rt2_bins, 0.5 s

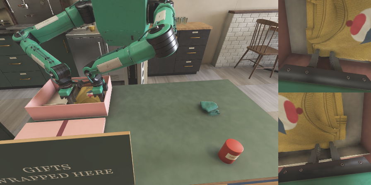R 494 -217 23, 0 -2 -100, 96 28 -1, 27. L 446 -40 27, -3 9 -100, -96 -27 1, 30. Base. Camera 985 304 541, -77 -18 -61, -21 98 -2

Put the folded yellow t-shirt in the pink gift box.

0 123 126 126 128 128 128 198 128 128 128 128 128 128 186 128 128 128
